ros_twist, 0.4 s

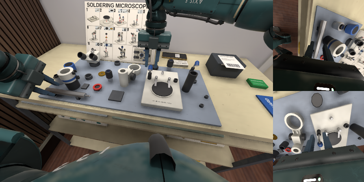R 500 19 948, -7 0 -100, -2 -100 0, 28. L 318 355 923, 42 0 -91, 91 -1 42, 30. Base. Head 10 46. Camera 109 14 1184, 69 12 -72, 17 -99 0

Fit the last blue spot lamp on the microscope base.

right_twist: {linear: {x: 0.061, y: -0.061, z: 0.078}, angular: {x: 0.00, y: -0.03, z: 0.00}}
right_gripper: {position: 0.028}
left_twist: {linear: {x: 0.000, y: 0.000, z: 0.000}, angular: {x: 0.00, y: 0.00, z: 0.00}}
left_gripper: {position: 0.030}
cmd_vel: {linear: {x: 0.000, y: 0.000}, angular: {z: 0.000}}
head: {pan: 0.00, tilt: 0.00}
